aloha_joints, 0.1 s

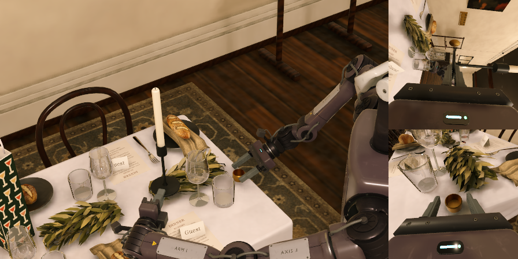R joints 41 81 -97 87 22 20 -108, 493 -411 31, 75 44 -50, 51 -86 0, 65. L joints 69 12 -69 31 -54 63 -67, 650 -37 247, -2 -100 -1, 0 -1 100, 6. Torso joints 711. Camera 167 1228 1540, 22 -75 -62, -97 -24 -5
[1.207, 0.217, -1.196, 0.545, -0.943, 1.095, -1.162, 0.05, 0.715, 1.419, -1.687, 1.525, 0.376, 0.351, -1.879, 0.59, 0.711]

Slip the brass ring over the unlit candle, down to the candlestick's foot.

[1.204, 0.219, -1.190, 0.549, -0.943, 1.096, -1.164, 0.00, 0.758, 1.393, -1.745, 1.502, 0.398, 0.343, -1.870, 0.59, 0.711]
